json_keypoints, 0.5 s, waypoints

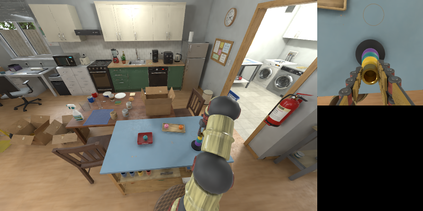R 363 -520 192, 0 0 -100, -48 -87 0, 30. Base. Camera 49 138 1000, 67 -42 -61, -53 -85 0
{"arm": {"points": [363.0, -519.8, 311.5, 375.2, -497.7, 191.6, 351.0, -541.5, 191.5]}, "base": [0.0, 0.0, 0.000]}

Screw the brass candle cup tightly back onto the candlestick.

{"arm": {"points": [363.8, -520.1, 311.8, 380.3, -489.9, 191.8, 347.2, -549.6, 191.7]}, "base": [0.3, -0.1, 0.001]}
